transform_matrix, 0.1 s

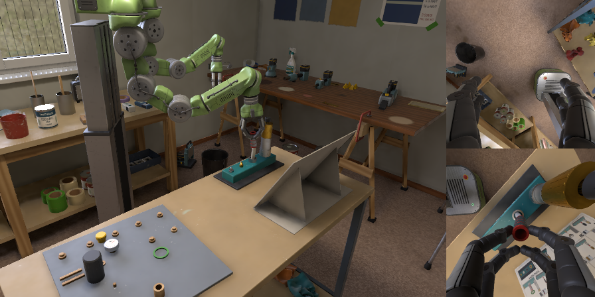R 561 -163 186, 12 -1 -99, 99 -3 12, 20, tips 19 -18 147, 18 19 146, -18 6 143, -18 -8 143. L 415 457 233, 0 0 -100, 0 -100 0, 126, tips 18 74 147, 18 -74 147, -18 -74 147, -18 74 147. Base. Camera 360 -1446 751, 5 90 -44, 100 -4 2
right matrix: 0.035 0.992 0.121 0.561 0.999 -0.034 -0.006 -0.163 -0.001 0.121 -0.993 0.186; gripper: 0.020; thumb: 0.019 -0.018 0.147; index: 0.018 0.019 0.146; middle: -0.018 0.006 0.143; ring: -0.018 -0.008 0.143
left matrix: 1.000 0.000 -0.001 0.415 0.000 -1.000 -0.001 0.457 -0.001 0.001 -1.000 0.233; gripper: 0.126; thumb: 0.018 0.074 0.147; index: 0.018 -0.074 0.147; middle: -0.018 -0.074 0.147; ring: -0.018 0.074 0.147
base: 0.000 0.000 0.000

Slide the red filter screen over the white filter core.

right matrix: 0.035 0.993 0.111 0.565 0.999 -0.034 -0.007 -0.163 -0.003 0.111 -0.994 0.185; gripper: 0.005; thumb: 0.019 -0.008 0.144; index: 0.019 0.007 0.142; middle: -0.018 0.004 0.142; ring: -0.018 -0.007 0.142
left matrix: 1.000 0.000 -0.002 0.416 0.000 -1.000 0.000 0.457 -0.002 0.000 -1.000 0.232
